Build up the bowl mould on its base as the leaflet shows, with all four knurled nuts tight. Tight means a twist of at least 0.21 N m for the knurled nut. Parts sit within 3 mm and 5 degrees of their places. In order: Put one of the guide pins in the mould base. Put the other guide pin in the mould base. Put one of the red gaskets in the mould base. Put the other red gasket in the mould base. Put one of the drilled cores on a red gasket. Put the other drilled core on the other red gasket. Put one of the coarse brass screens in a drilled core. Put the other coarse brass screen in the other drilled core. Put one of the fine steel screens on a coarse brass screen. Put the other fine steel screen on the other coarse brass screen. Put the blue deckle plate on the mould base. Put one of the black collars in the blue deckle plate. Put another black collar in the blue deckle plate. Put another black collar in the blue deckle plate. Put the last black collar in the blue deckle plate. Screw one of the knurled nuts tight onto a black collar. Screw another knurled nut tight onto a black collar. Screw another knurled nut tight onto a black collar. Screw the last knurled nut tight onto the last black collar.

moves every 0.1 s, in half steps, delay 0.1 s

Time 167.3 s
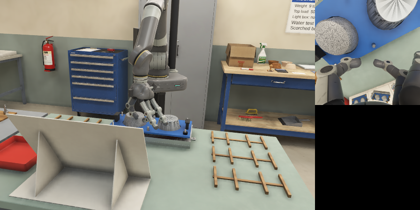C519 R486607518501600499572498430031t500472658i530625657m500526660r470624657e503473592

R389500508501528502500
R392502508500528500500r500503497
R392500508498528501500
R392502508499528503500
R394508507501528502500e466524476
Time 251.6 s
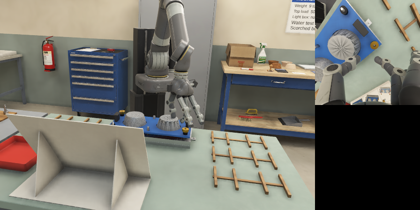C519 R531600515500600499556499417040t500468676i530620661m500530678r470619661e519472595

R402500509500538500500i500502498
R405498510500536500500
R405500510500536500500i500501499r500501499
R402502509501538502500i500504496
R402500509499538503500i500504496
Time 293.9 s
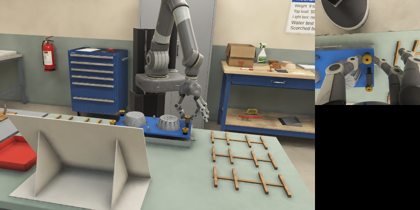C519 R547611550500600500594500465024t500474675i530594676m500521677r470595677e522466608

R500502500500516500500
hold
hold
R517504501t500505498m500492498
R532504502t500502499m500497499
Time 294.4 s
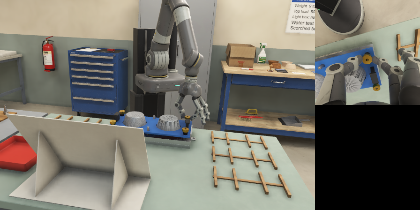C519 R547611550500600500588500452024t500474676i530594676m500521678r470595677e523466609

R540504511t500501499m500502500
R536502520t500503499m500505501
R492502529
R446500534
R448498511t500503500i500510495m500502500r500510495
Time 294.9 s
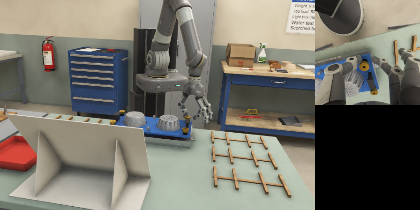C519 R550612555499600500588500453028t500471675i530594676m500522678r470595677e524466610

R477500479i500516492m500502500r500517491
R488502458t500501500i500515492r500516491
R479500454i500511493r500510493
R466500465i500507496m500492498r500505496
R475500471m500489497r500505496
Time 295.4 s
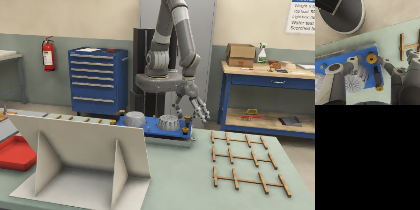C519 R543612549500600500588500453037t500473675i530612666m500533680r470612668e522466609

R518500468m500487497e520512478
R556500465
R551502492i500504496m500500501r500509493
R522502524i500507494m500503501r500509493
R514500541r500508493
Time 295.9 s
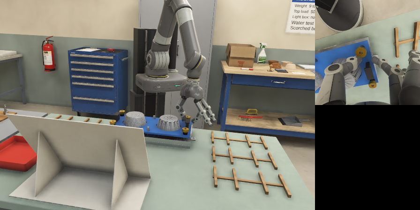C519 R548612543499600500588500453028t500471676i530617663m500522677r470617663e526469604

R525500548t500503500r500503497
R538502538t500507499m500501500
R532500529t500511498
R486500530t500512497
R443500533t500510498
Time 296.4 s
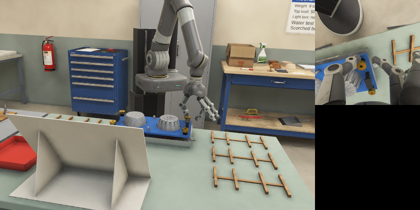C519 R553612553500600500588500453031t500471676i530622659m500525678r470622659e526467609

R449498508t500502499i500501499r500501499
R477498479t500498500i500502499r500502499
R489502460t500497501
R478502457m500495499
R466500465m500492499
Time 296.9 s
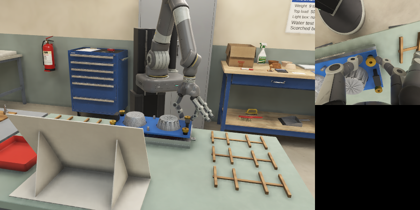C519 R545612551500600500589500454036t500474675i530624658m500533679r470624657e523466610

R474500469m500488498
R518502468m500487497
R559500466m500493498
R551500492i500501499m500501500
R522500524r500501499
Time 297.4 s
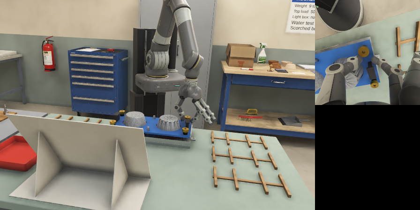C519 R548612542500600500588500453025t500473676i530624658m500521677r470624658e525468604

R512500542m500503501
R525502548t500503499
R539502539t500507498
R531500530t500511497m500501500
R486498530t500512497
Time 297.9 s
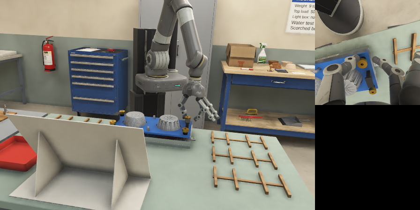C519 R553612552500600500588500453035t500466677i530625657m500524678r470625657e526467608

R443498533t500510498
R447500510t500502500
R476500477t500498501
R489502460
R480502456
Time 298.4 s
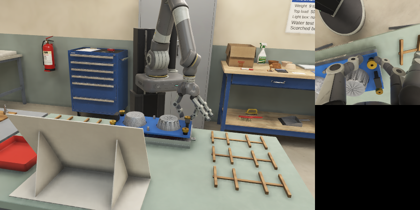C519 R546612554500600500589500454032t500475675i530625657m500530679r470625657e522465611

R466502465t500498500m500492498
R472500470m500488498
R518500468m500487497
R559500466
R551502492m500501500
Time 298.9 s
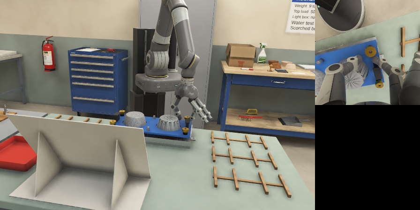C519 R544612544500600500588500453026t500473676i530625657m500522677r470625657e523468605

R522500524
R512498542t500502500m500504501
R523500545
R537502536t500508499
R531500530t500511498
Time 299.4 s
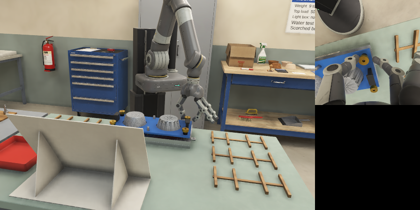C519 R551612550500600500588500453037t500464678i530625657m500525678r470625657e525467607

R487500532t500513497
R445500532t500510497
R449500508t500502499
R476498477t500498500
R487500461t500496501
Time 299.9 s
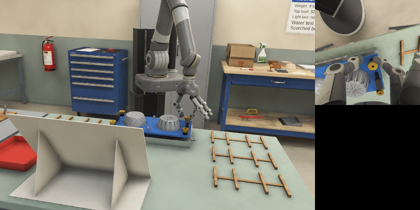C519 R545612556500600500589500453029t500476675i530625657m500528678r470625657e522465612

R478502457t500497501m500495499
R466502465m500491499
R475500471m500488498
R518500468m500488497
R556500465m500493498
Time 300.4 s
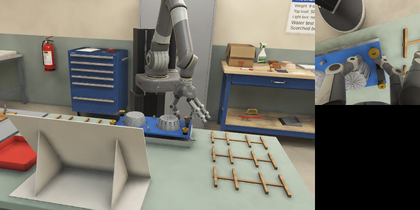C519 R541612546500600500588500453028t500473676i530625657m500525678r470625657e522467606

R551502492m500501500
R519500523m500503501
R496500543
R493502545
R497500525t500505499m500501500
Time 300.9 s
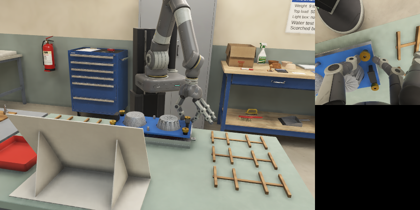C519 R547613548500600500588500453031t500470677i530625657m500524678r470625657e525468606

hold
R496500498
R499500498
hold
hold
R516500499
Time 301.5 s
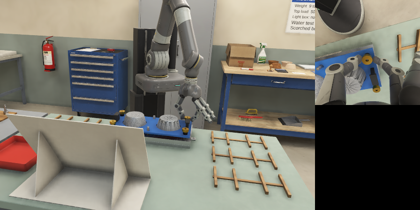C519 R547613550500600500588500453029t500473676i530625657m500525678r470625657e524467608

R533500503
R538500512
R532500520t500507498
R490500530t500510497
R447500533t500509497
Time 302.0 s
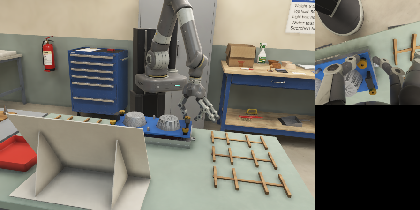C519 R553613552500600500588500453033t500468677i530625657m500525678r470625657e526467608

R448500511t500503499
R477500479t500499501
R489502460t500497501
R478502457m500495499
R467500466m500492499
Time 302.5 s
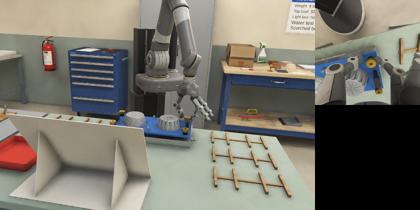C519 R546613554500600500589500454032t500475675i530625657m500530679r470625657e523466609

R475500471m500488498e505506485
R516502469m500488497
R556500465m500493498
R551500492m500501500
R524500523m500503501
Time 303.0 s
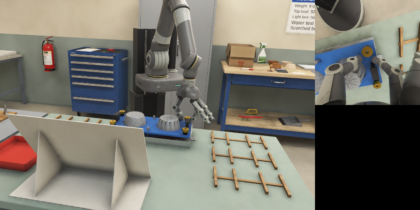C519 R546613543500600500588500453025t500473675i530625657m500521677r470625657e526469604

R512500542t500502500
R522502547
R538502538t500508499m500501500
R532500529t500511498
R487500532t500513497
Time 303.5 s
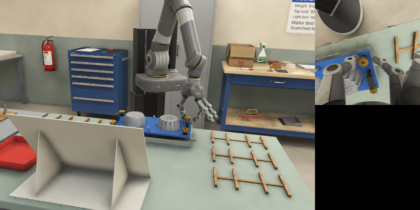C519 R552613551499600500588500453036t500465677i530625657m500524678r470625657e527467608

R443500533t500511497
R447500510t500502499
R478500476t500498500
R489502460t500496501
R478500457
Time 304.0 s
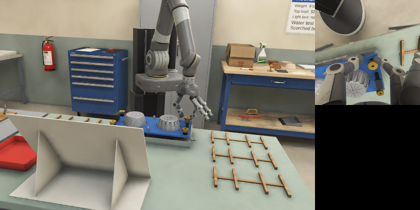C519 R546613555500600500589500454030t500476675i530625657m500529679r470625657e523465611

R466500465m500492499
R472500470m500488498
R518502468m500488497
R559500466m500492498
R551502492m500501500
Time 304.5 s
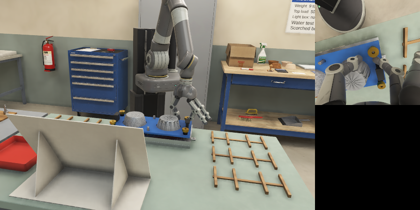C519 R541613546500600500588500453028t500473676i530625657m500525678r470625657e524468605

R521500522m500503501
R512500542
R524502546t500504499
R538500538m500501500
R531500530t500511498
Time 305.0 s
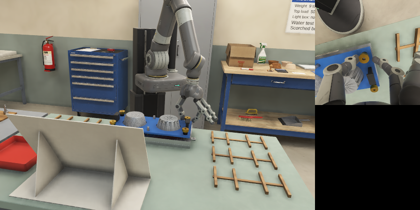C519 R549613549500600500588500453036t500465677i530625657m500524678r470625657e526468607

R487500532t500513497m500501500
R445500532t500511498
R449498508t500502499
R476498477t500498501
R489502460t500496501
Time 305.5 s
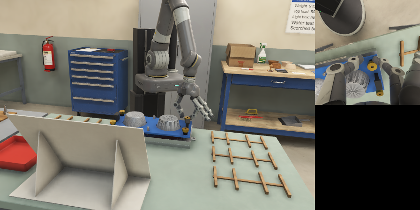C519 R545613556500600500588499453027t500477675i530625657m500526678r470625657e523465612

R482502457m500495499
R473500465m500492498
R478500472m500489498
R513500471m500489498
R546500471m500492498
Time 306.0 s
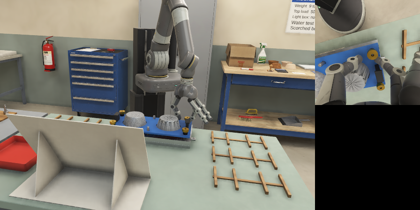C519 R542613547500600500588500453033t500473676i530625657m500530679r470625657e523467606

R542502495m500499500
R523500521m500503501
R515498535m500504501
R523500540t500504499
R533502541t500507498
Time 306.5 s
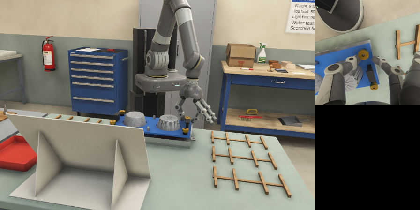C519 R548613546500600499589500454033t500467677i530625657m500523678r470625657e526468606

R527500532t500510498
R492500529t500512497
R456500528t500509498
R455500507t500503499
R477498479t500498501
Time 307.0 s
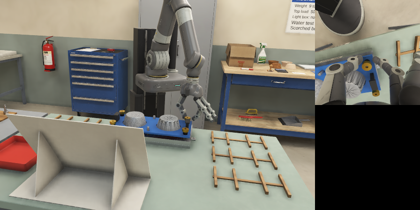C519 R548613555500600500588500453026t500475675i530625657m500525678r470625657e524466611

R488500465t500497501
R480500461t500497501m500495499
R472500466m500493498
R478500472500500500500m500490498
R516502473500488500500m500490498
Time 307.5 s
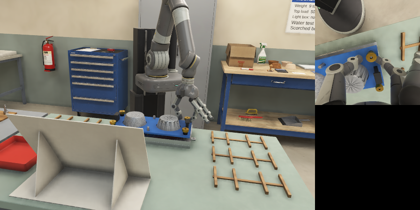C519 R543613548500600500588500453034t500474676i530625657m500531679r470625657e523467607

R551500473500478500500m500493498
R545500496501472502500m500499500
R519500523498470501500m500503501
R497500537499472498500
R489500535500476500500t500503499
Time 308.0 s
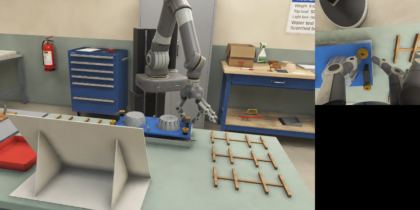C519 R549613545500600500596500472029t500470677i530625657m500523678r470625657e525468604

R491500520500484500500t500505499
hold
Rt500503499
hold
Rt500502499
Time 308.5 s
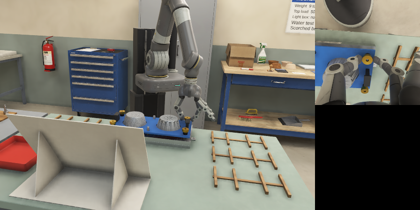C519 R547613550500600500599500485028t500473676i530625657m500525678r470625657e523467607

hold
Rt500501500m500495500
R502500499500502500500t500499500
R502500499500504500500m500498500
R500500500t500511496i500497503m500485494r500497503
Rt500523492i500494506m500470486r500493506
Rt500530487i500493506m500459477r500493506
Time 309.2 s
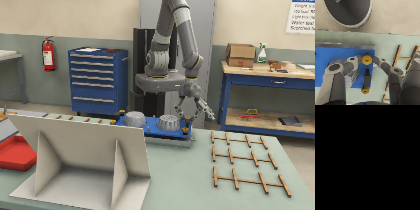C519 R547613549500600500598500483024t500474675i530623658m500521678r470624658e523467607

Ri500492506m500460478r500492506
R500498500i500492506m500459478r500492506
Ri500492506r500492506
Ri500492505r500492505
Ri500492505r500492505
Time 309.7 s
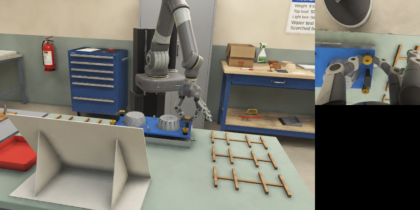C519 R547613550500600500598500483022t500476675i530611668m500521677r470611668e523467607

Ri500493504r500492505
Ri500492504r500492504
hold
Ri500494503r500496502
Ri500494503r500495502
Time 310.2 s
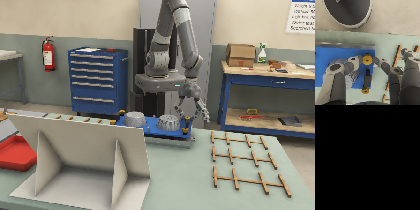C519 R547613550500600500598500483022t500476675i530600674m500521677r470600674e523467607

R500496500
hold
hold
R500496500500504500500
R500496500500522500500
R500496500500540500500
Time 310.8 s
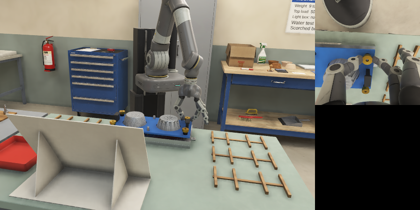C519 R547613550500600500598500481022t500476675i530595677m500521677r470595676e523467607

R500496500500548500500
R501496502500548500500
R501496502500550500500
R502496499500550500500
R502498499500550500500
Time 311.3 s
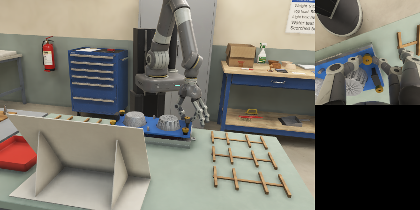C519 R547613550500600500582500443022t500475675i530595677m500521677r470595676e525467608

R500498500500550500500e517500508
R500496500500552500500
R503498501501548502500
R499498498501530502500
hold
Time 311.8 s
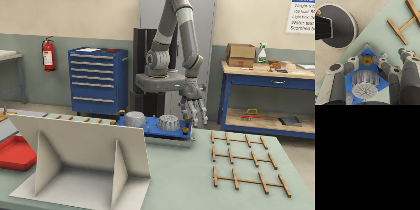C519 R548613550500600500548500412022t500476675i530595677m500521677r470595676e529467609

hold
R497500499498502501500
R500500500
hold
R499500498500500500500
